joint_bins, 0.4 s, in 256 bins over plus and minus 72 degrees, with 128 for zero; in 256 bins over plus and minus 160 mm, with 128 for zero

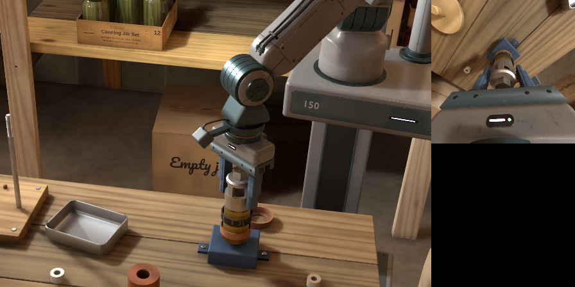R joints -16 48 -45 103 45 49 162, 556 -144 137, 1 0 -100, -55 -84 -1, 57. Torso joints 587. Base. Camera 1580 41 879, -83 -19 -52, -25 97 5

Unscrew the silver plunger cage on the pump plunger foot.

128 128 128 128 128 128 128 93 128 128 128 128
